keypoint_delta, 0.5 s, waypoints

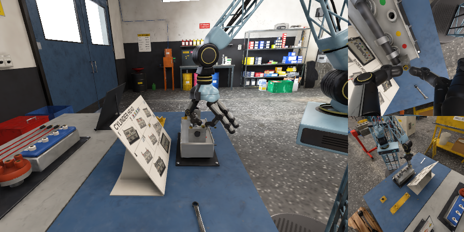R 114 289 695, 0 100 0, 85 0 -52, 13, tips 0 -19 158, 30 125 157, 0 17 160, -30 125 157. Base. Camera 465, -1 33 94, 100 3 0

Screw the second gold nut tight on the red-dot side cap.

R501503501490500491506500504t500500500i500500500m500500500r500500500
